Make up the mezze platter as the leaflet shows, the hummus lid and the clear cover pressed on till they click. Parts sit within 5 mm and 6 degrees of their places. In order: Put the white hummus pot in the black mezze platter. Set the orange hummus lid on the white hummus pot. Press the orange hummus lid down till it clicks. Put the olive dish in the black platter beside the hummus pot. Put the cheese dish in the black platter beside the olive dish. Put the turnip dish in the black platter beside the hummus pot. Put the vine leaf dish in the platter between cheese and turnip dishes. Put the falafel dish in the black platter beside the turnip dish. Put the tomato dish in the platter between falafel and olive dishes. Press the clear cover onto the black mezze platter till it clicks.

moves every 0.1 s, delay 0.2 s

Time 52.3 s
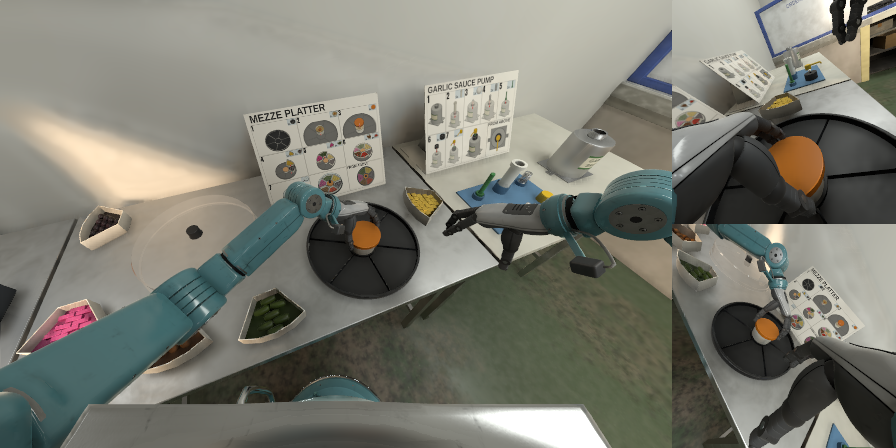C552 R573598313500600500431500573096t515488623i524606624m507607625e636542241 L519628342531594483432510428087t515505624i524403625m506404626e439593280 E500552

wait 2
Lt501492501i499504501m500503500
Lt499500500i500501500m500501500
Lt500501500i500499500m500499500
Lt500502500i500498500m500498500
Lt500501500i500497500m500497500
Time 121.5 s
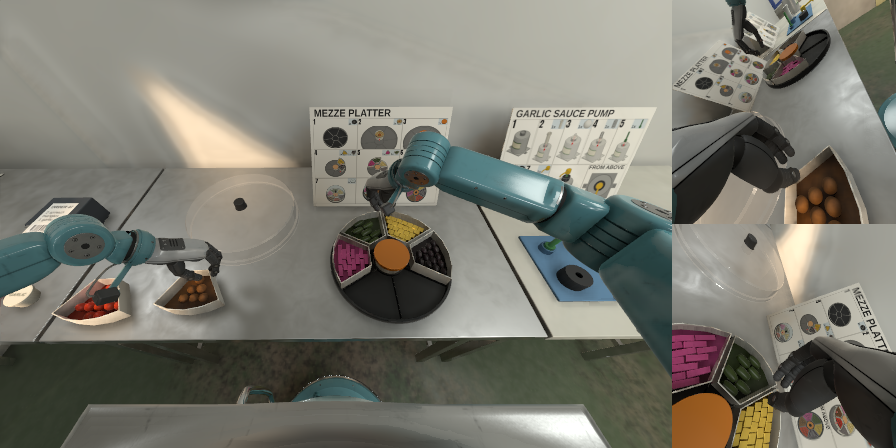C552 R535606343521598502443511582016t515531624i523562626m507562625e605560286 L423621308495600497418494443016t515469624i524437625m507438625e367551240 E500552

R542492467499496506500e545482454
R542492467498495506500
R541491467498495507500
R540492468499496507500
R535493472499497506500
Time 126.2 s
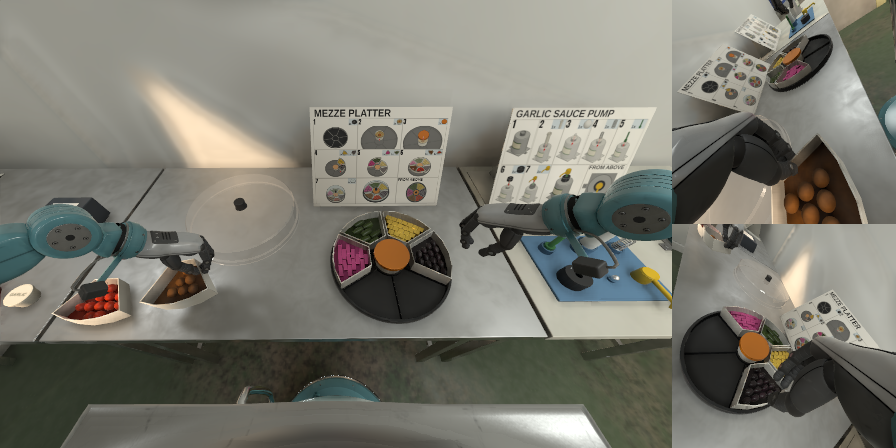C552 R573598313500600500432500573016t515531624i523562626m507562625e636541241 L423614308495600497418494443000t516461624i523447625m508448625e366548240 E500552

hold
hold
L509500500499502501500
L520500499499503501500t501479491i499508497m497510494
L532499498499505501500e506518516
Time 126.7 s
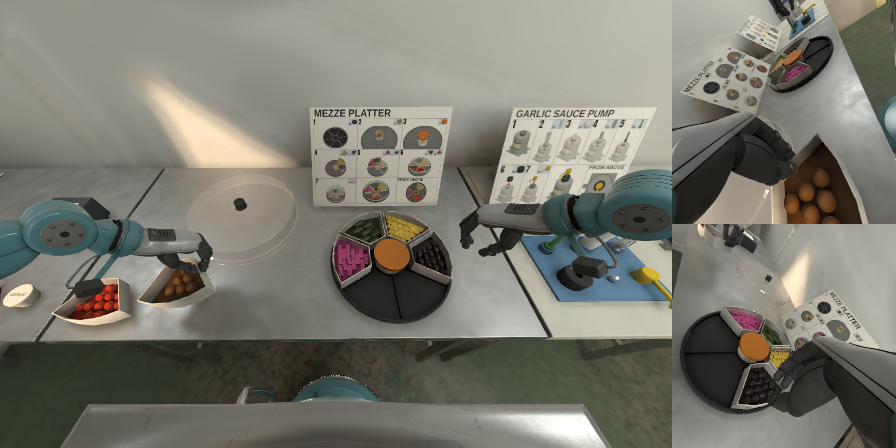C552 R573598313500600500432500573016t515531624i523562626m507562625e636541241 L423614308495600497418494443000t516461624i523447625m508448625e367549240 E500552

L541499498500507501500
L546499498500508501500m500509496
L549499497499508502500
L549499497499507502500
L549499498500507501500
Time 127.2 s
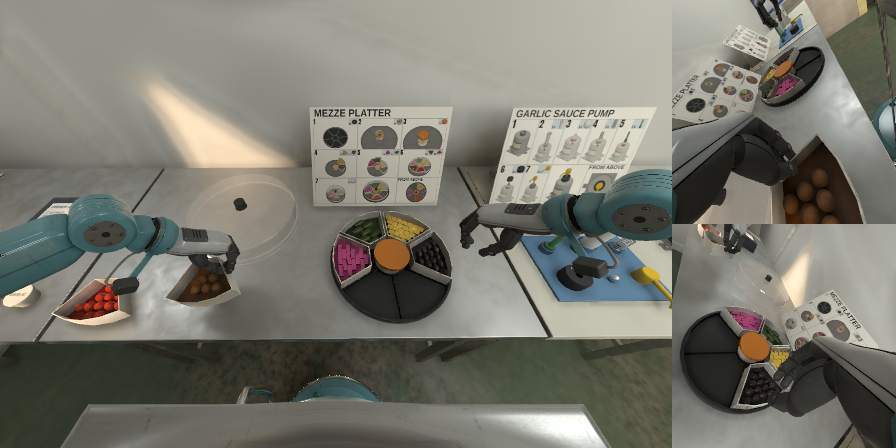C552 R573598313500600500432500573016t515531624i523562626m507562625e636541241 L443613307493600497412492453000t515461624i523447625m506448625e373562252 E500552

L549499497500508501500
L550499497500508501500
L550499498500508501500
L549499497499508502500
L549499497499508502500
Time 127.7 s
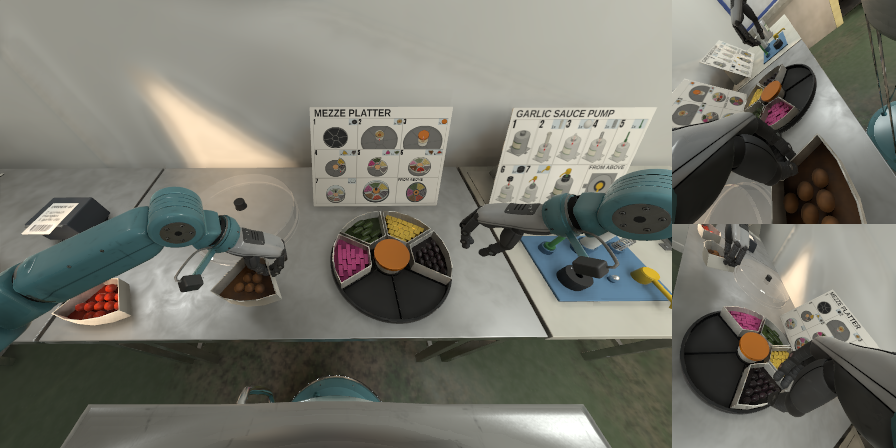C552 R573598313500600500432500573016t515531624i523562626m507562625e636541241 L469613306490599497407490466000t515461624i523447625m507448625e390576270 E500552

L549499497500508501500
L549499497500507501500
L549499497500507501500
L549499497500508501500
L549499497500508501500
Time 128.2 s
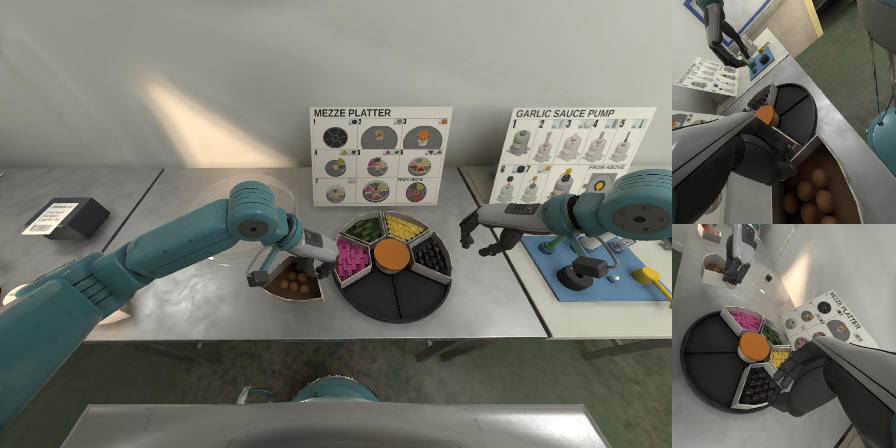C552 R573598313500600500432500573016t515531624i523562626m507562625e636541241 L495613305487599498403486479000t515461624i523447625m507448625e414581285 E500552

L549499497500508501500
L549499497501508501500
L548499497501507501500
L546500497501507501500
L541502498500507501500t500479491i499507497e539487505
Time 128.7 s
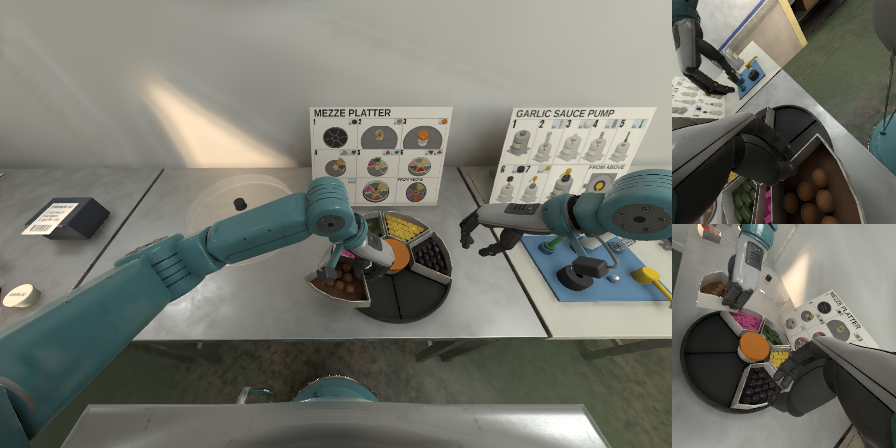C552 R573598313500600500432500573016t515531624i523562626m507562625e636541241 L521613303484599500401484494000t515461624i523447625m507448625e440580292 E500552

L533505498500506501500e530482507
L520508499e517486505
L509510500e506494502
L503507500e501499501
hold
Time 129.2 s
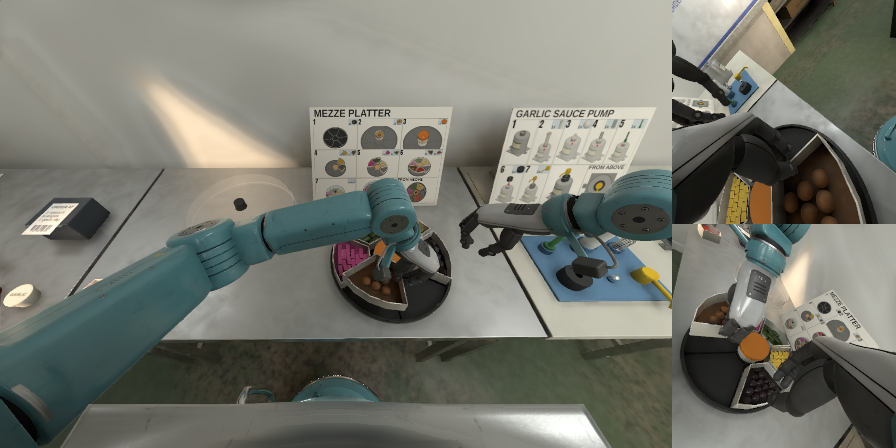C552 R573598313500600500432500573016t515531624i523562626m507562625e636541241 L538616303482598502402482503000t515461624i524447625m507448626e453574294 E500552

R500500500
hold
hold
L500502500501499502500
L500504500501498503500e503494503
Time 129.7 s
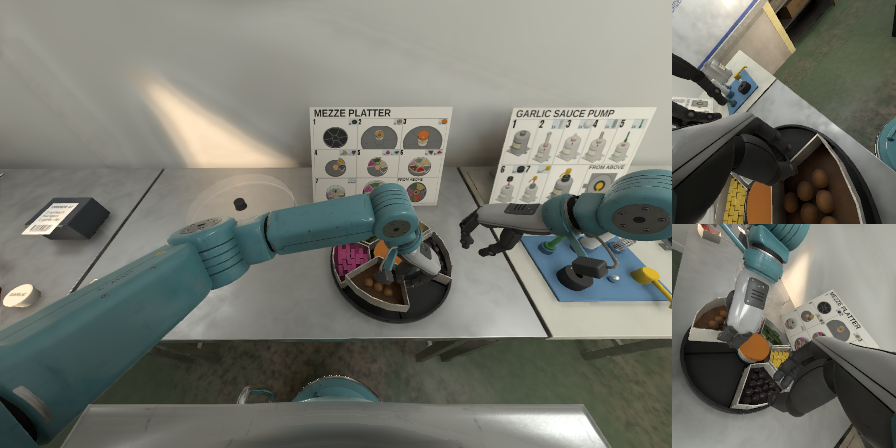C552 R573598313500600500432500573016t515531624i523562626m507562625e636541241 L539617303483598502402482503000t515461624i524447625m507448626e453574294 E500552

L500507500501498503500e502492504
L500510501500499502500e501494503
L500516500e501496501
L500519500500500501500e500497501
L499518499
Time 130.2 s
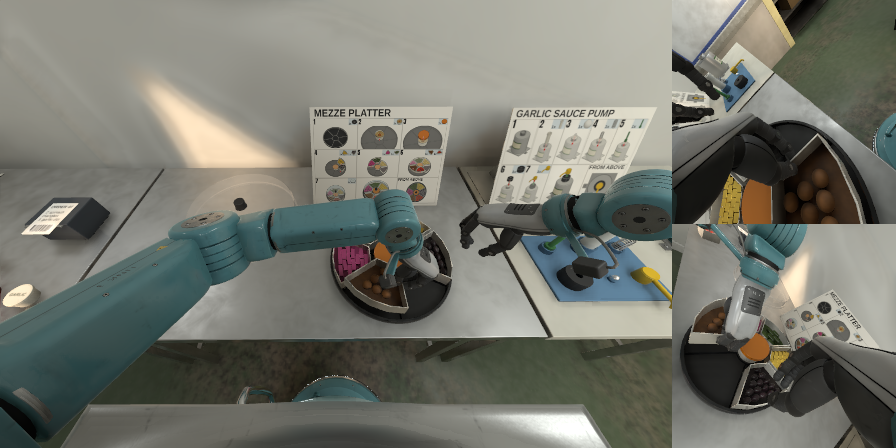C552 R573598313500600500432500573016t515531624i523562626m507562625e636541241 L538622303479598502402479500000t515461624i524447625m507448626e454571295 E500552

L499516499
L499512499
L500509499
L500505499
hold
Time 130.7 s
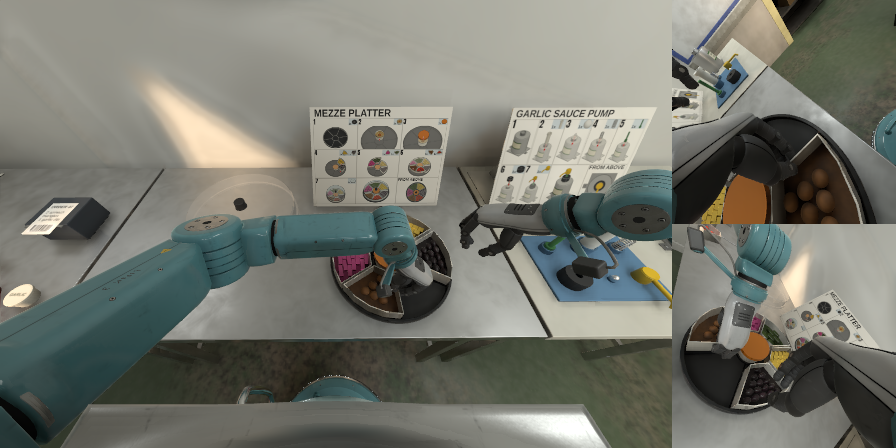C552 R573598313500600500432500573016t515531624i523562626m507562625e636541241 L538630302478598503402478500000t515461624i524447625m507448626e454573294 E500552

hold
Lt500484494i498505498m499507496
L500500500t500494499i499502500m500503499
Lt500501500i500499500m500499500
Lt500501500i501499500
Lt500501500i501498500m500498500
Lt500501500i500497500m500497500
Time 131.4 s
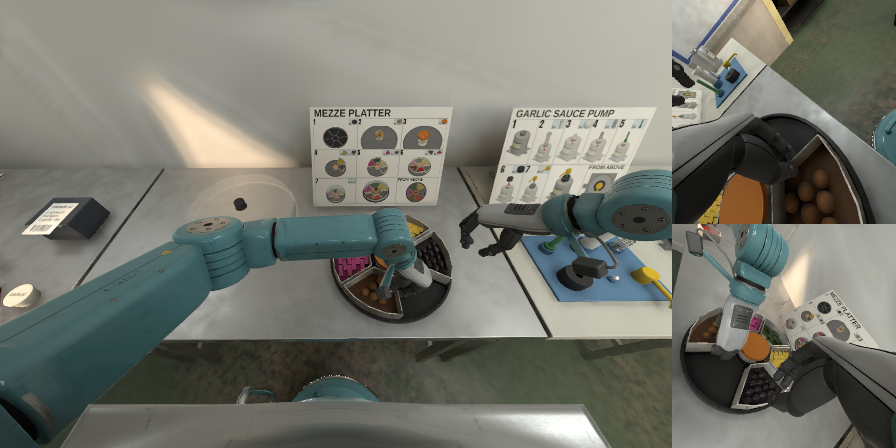C552 R573598313500600500432500573016t515531624i523562626m507562625e636541241 L538630302478598503402478500002t515463625i524446625m507447626e454573294 E500552

Lt500505499i500494500m500492500
Lt500507499i500493500m500491500
Lt500505499i500495500m500494499
Lt500502500
L500499500
L500493500
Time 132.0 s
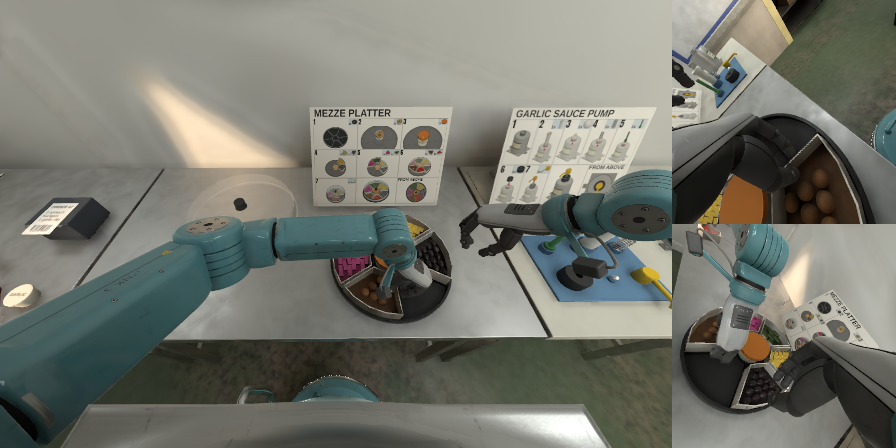C552 R573598313500600500432500573016t515531624i523562626m507562625e636541241 L538630302478598503402478500016t515469624i524439625m507438625e454573294 E500552

L500484500
L500473500
L500465500e498481509
L500466500e498475511
L500470500e498474511
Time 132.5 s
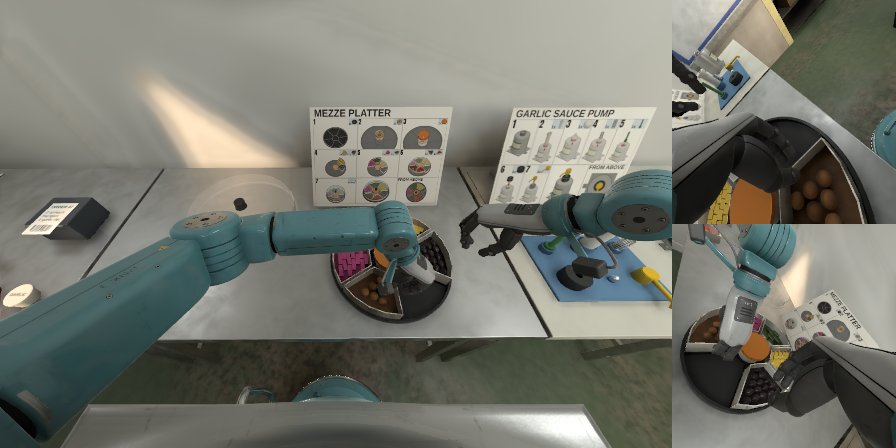C552 R573598313500600500432500573016t515531624i523562626m507562625e636541241 L538622302478598503402478500016t515469624i524438625m507438625e454568297 E500552

L500478500e499481507
L500485500
hold
L500498500
hold
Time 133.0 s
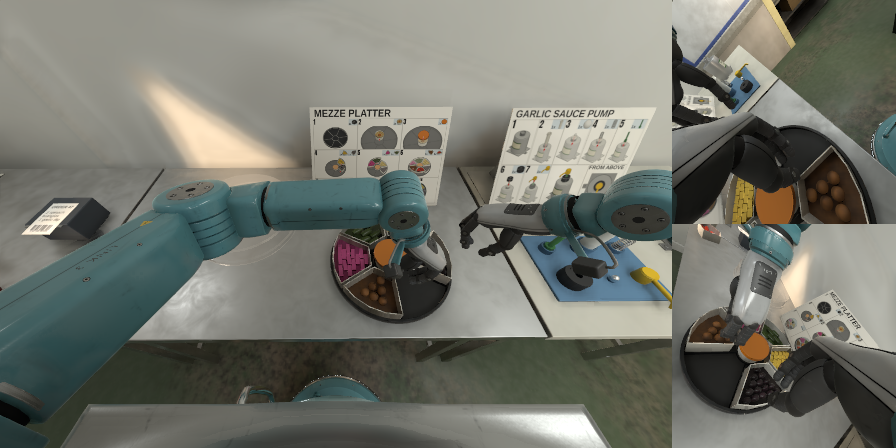C552 R573598313500600500432500573016t515531624i523562626m507562625e636541241 L538609302478598503402478500016t515469624i524438625m507438625e454560300 E500552

hold
B499502499
B497509494
B494519488
B490529482
B487538477
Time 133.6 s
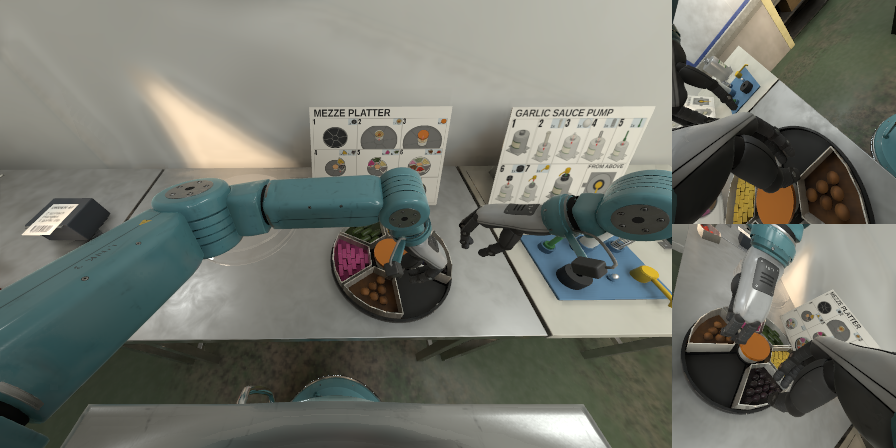C552 R573598313500600500432500573016t515531624i523562626m507562625e634541240 L538609302478597502403478500016t515469624i524438625m507438625e452560300 E500552

B485546472
B484552468
B482557464
B481560462
B480562462
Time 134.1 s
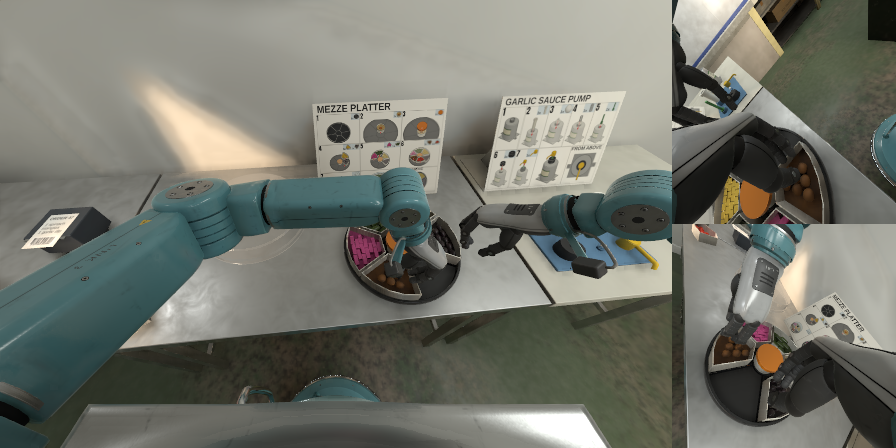C552 R573598313500600500432500573016t515531624i523562626m507562625e633541238 L538609302478597503402478500016t515469624i524438625m507438625e452560299 E500552

B481562462
B481561462
B482557464
B484552467
B485546471
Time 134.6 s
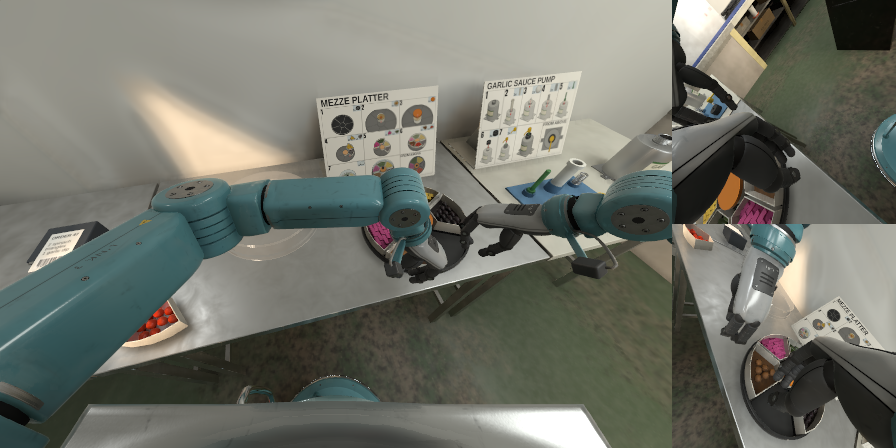C552 R573598313500600500432500573016t515531624i523562626m507562625e633541238 L538609302478598503402478500016t515469624i524438625m507438625e452560300 E500552

B487539476
B490531481
B493521486
B496511493
hold
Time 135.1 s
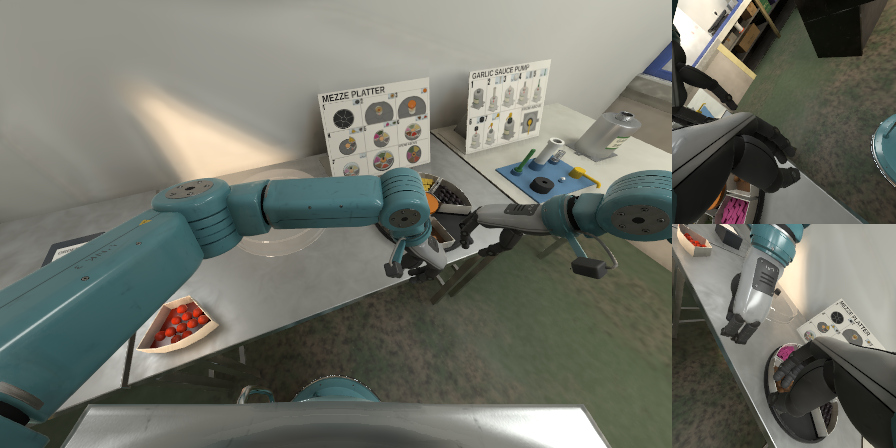C552 R573598313500600500432500573016t515531624i523562626m507562625e636541240 L538609302478598503402478500016t515469624i524438625m507438625e454560300 E500552

hold
L492501498500502500500 B500500500
L480501495500505500500
L466502492500509499500i499499500
L458502489499512499500
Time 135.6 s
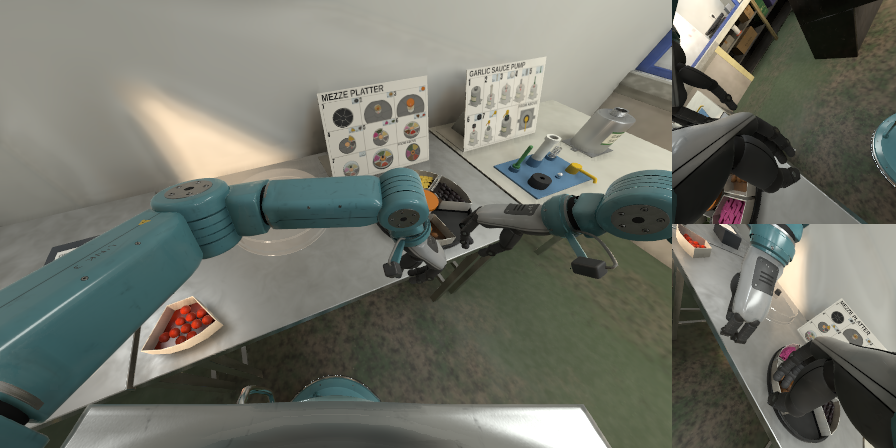C552 R573598313500600500432500573016t515531624i523562626m507562625e635541241 L535610302478598503402478502016t515469624i524438625m507438625e449561300 E500552

L452502488499513499500
L449503487499514500500
L448503487499514500500
L449503487499514500500
L449503487499515500500e452496487
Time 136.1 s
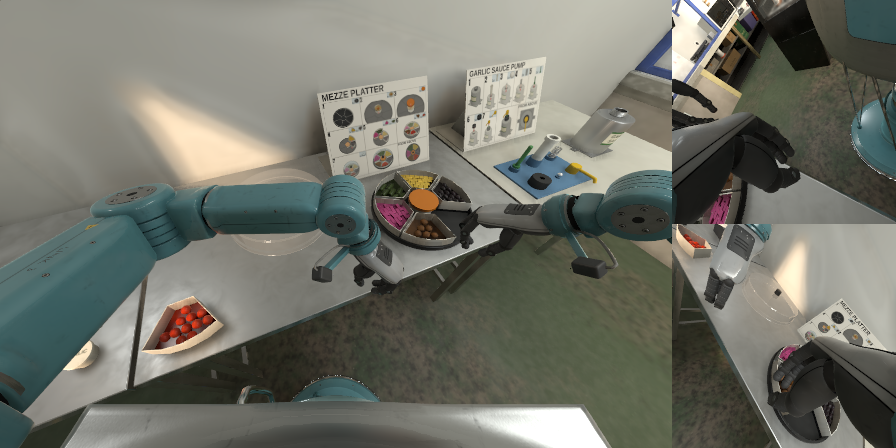C552 R573598313500600500432500573016t515531624i523562626m507562625e636541241 L512611296481598507405480524016t515469624i523437625m507438625e425563298 E500552

L448503487499515500500e453494484
L448503487499514500500e454494480
L448503487498514500500
L448503487498514500500
L449503487499514500500
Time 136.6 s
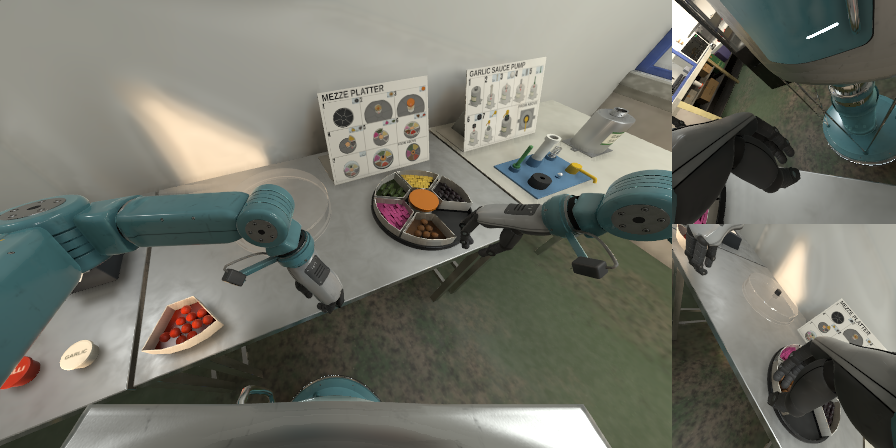C552 R573598313500600500432500573016t515531624i523562626m507562625e636541241 L485612289485598511414481548016t515469624i523437625m507438625e400561288 E500552

L449503487499514500500
L448503487498515500500
L448503488498515500500
L449503488499514500500
L449503488499514501500
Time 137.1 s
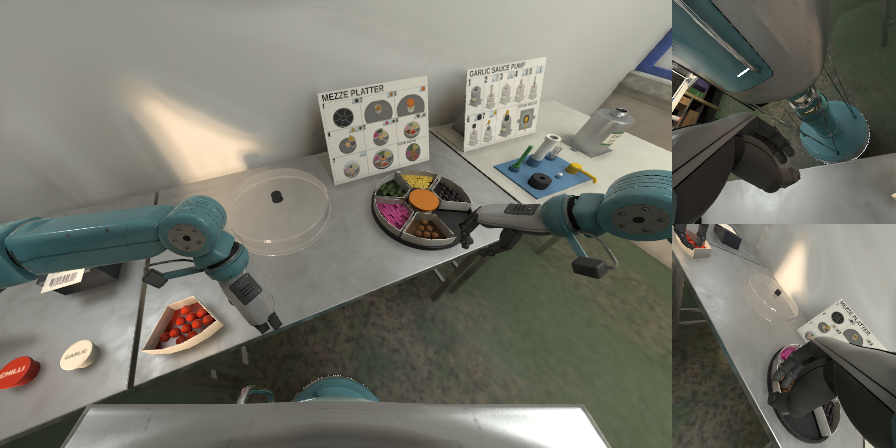C552 R573598313500600500432500573016t515531624i523562626m507562625e636541241 L458614282489599512430484569016t515469624i523437625m507438625e380556270 E500552

L449503487499514501500
L449502487499514500500
L451503488499514500500
L459508490499512501500
L469512493499509501500
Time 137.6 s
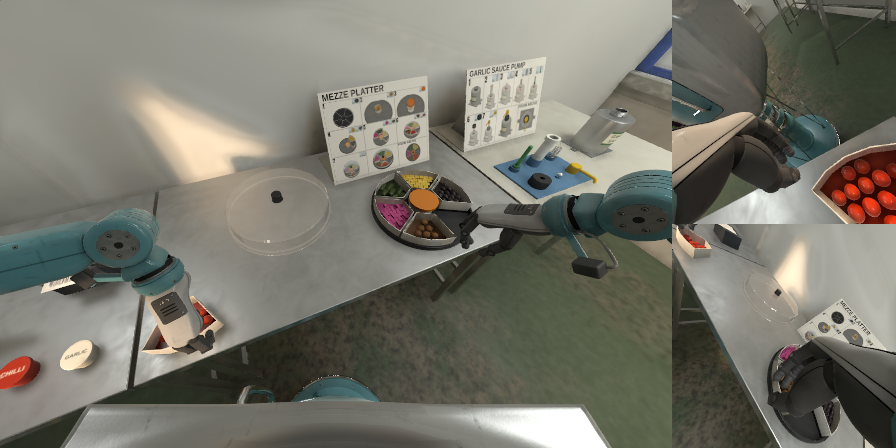C552 R573598313500600500432500573016t515531624i523562626m507562625e636541241 L431615275493599513449485585016t515469624i523437625m507438625e369547250 E500552

L482514496499505501500
L493513498
L499509500
hold
hold
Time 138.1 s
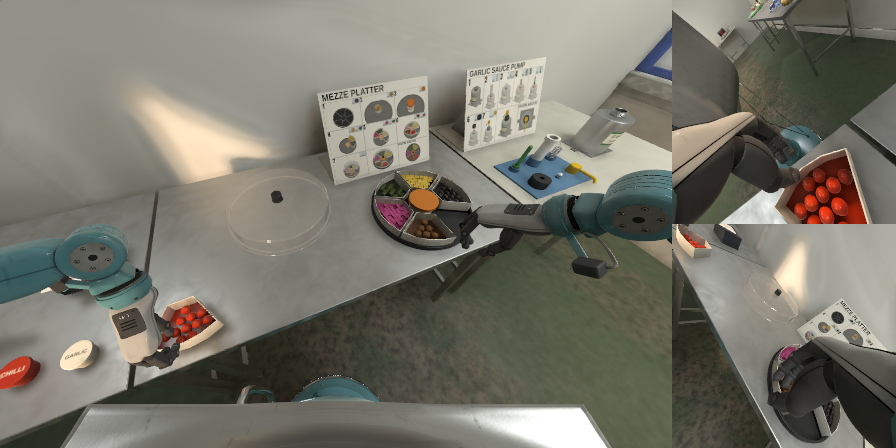C552 R573598313500600500432500573016t515531624i523562626m507562625e636541241 L419621272494599513459486590016t515469624i523437625m507438625e367547245 E500552

hold
L500506501
L500513501
L500517501
L500518500
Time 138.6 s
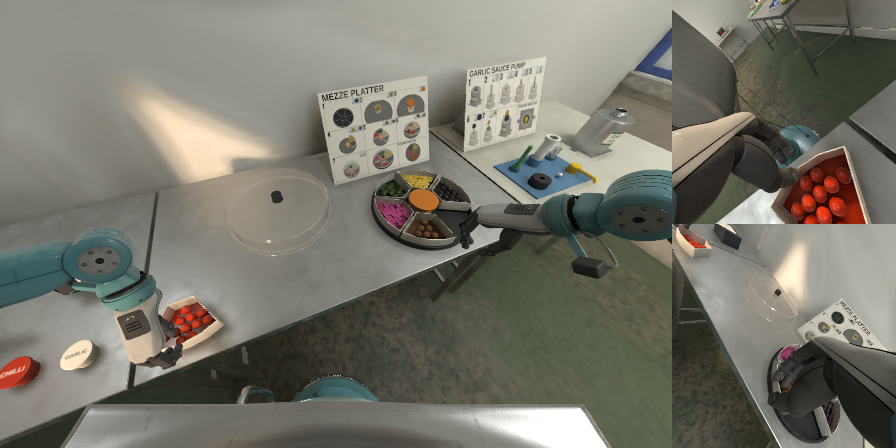C552 R573598313500600500432500573016t515531624i523562626m507562625e636541241 L419624272494599513459486590016t515469624i523437625m507438625e368548246 E500552

L500516500
L500512500e501501504
L500506500
L500502500
hold
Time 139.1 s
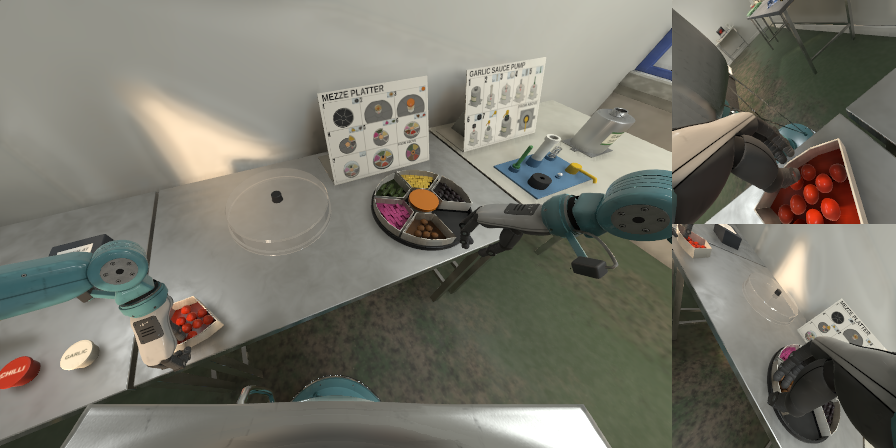C552 R573598313500600500432500573016t515531624i523562626m507562625e636541241 L419631273494599513459486590016t515469624i523437625m507438625e369550248 E500552

hold
hold
Lt500495500i500504500m500504500
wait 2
Lt500496500i500504500m500504500
Lt500496500i500504500m500504500
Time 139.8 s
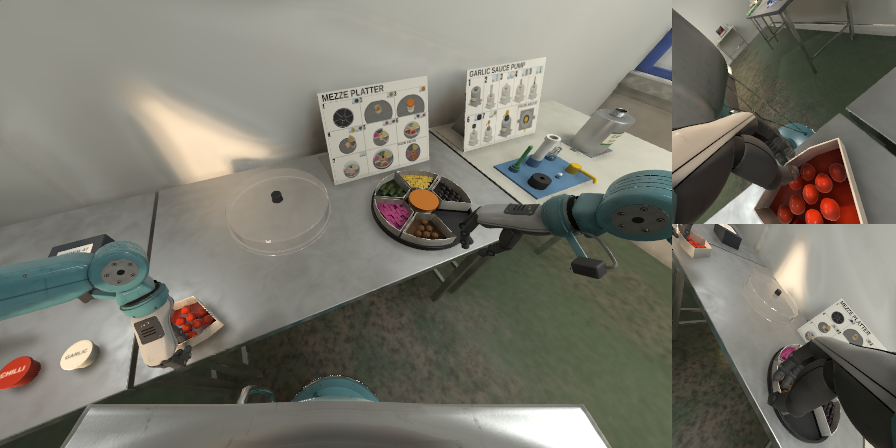C552 R573598313500600500432500573016t515531624i523562626m507562625e636541241 L419631272494599513459486590008t515464624i523441625m507441625e369550248 E500552

Lt500496500i500504500m500504500
Lt500496500i500504500m500504500
Lt499500500i500504500m500504500
L500496500t500499500m499500500
L500490500t501491497i499502499m499502499
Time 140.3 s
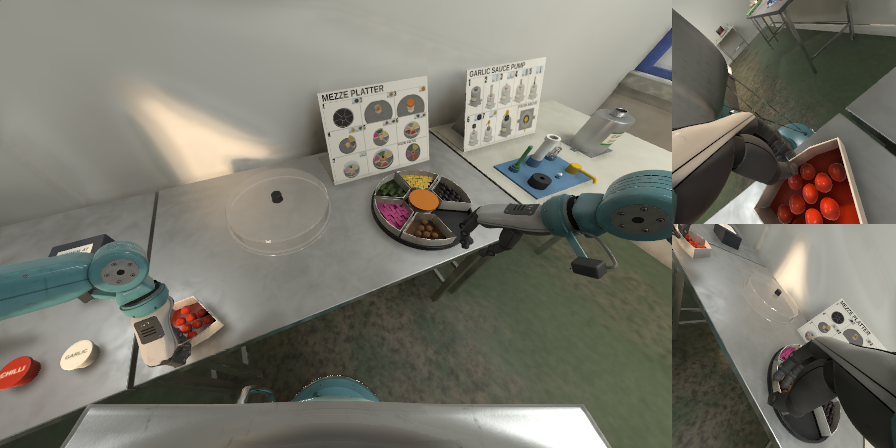C552 R573598313500600500432500573016t515531624i523562626m507562625e636541241 L419631272494599513459486590000t515461625i524446626m507446625e369550248 E500552

L500482500t502482493i499505497m499505496
L500475501t503477490i498508496m499509495
L500472500t502479491
L500473500
L500477500t502481492i498509496
